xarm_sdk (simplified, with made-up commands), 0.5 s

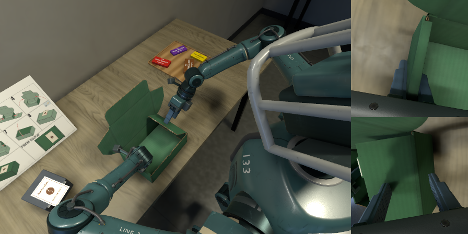R 477 -107 112, 16 50 -85, 12 -86 -49, 59. L 492 129 24, 42 1 -91, 2 -100 0, 9. Base. Camera 116 281 863, 38 -44 -81, -78 -63 -2
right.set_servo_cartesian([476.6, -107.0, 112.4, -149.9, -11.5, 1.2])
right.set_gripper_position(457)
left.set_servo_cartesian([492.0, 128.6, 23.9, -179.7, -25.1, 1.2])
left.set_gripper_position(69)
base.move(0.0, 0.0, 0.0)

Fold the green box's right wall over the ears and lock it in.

right.set_servo_cartesian([482.8, -90.8, 86.7, -155.9, -15.6, 1.0])
right.set_gripper_position(433)
left.set_servo_cartesian([491.1, 126.9, 23.9, -179.9, -25.3, 0.5])
left.set_gripper_position(0)
base.move(0.0, -0.1, 0.0)
